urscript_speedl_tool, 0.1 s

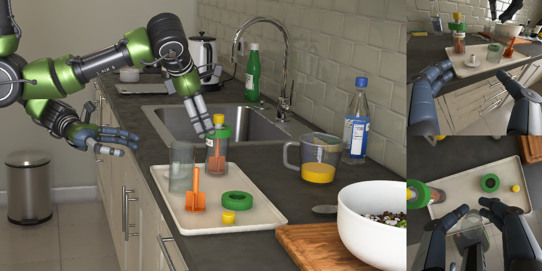R 17 341 1255, 39 92 2, 5 0 -100, 17, tips 0 -18 145, 12 16 146, -12 16 146. L -174 430 1384, 95 18 -24, -25 0 -97, 80, tips 0 49 145, 12 -48 147, -12 -48 147. Camera 501, 1 27 96, 100 -4 0

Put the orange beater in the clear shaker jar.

speedl(in_tool([-0.001, 0.051, 0.002, -0.02, 0.00, 0.06]), a=5) # right
rq_move(221) # right
set_thumb([0.000, 0.000, 0.000]) # right
set_index([0.000, 0.000, 0.000]) # right
set_middle([0.000, 0.000, 0.000]) # right
speedl(in_tool([0.002, 0.033, 0.023, -0.06, 0.00, 0.01]), a=5) # left
rq_move(94) # left
set_thumb([0.000, 0.000, 0.000]) # left
set_index([0.000, 0.000, 0.000]) # left
set_middle([0.000, 0.000, 0.000]) # left
